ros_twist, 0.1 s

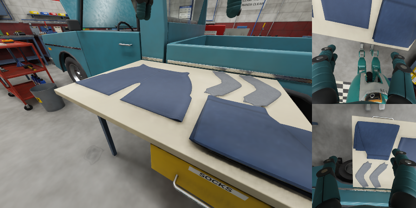R 464 -220 1114, 0 0 -100, 0 100 0, 126, tips 0 -75 146, 12 74 147, -12 74 147. L 431 87 1089, 0 0 -100, 0 -100 0, 126, tips 0 75 145, 12 -74 147, -12 -74 147. Base. Head 23 34. Camera 189 34 1061, 76 32 -56, 39 -92 0

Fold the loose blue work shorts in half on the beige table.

right_twist: {linear: {x: 0.000, y: 0.000, z: 0.000}, angular: {x: 0.00, y: 0.00, z: 0.00}}
right_gripper: {position: 0.126}
right_thumb: {thumb_x: 0.000, thumb_y: 0.000, thumb_z: 0.000}
right_index: {index_x: 0.000, index_y: 0.000, index_z: 0.000}
right_middle: {middle_x: 0.000, middle_y: 0.000, middle_z: 0.000}
left_twist: {linear: {x: 0.000, y: 0.000, z: 0.000}, angular: {x: 0.00, y: 0.00, z: 0.00}}
left_gripper: {position: 0.126}
left_thumb: {thumb_x: 0.000, thumb_y: 0.000, thumb_z: 0.000}
left_index: {index_x: 0.000, index_y: 0.000, index_z: 0.000}
left_middle: {middle_x: 0.000, middle_y: 0.000, middle_z: 0.000}
cmd_vel: {linear: {x: -0.005, y: 0.093}, angular: {z: -0.10}}
head: {pan: 0.00, tilt: 0.00}
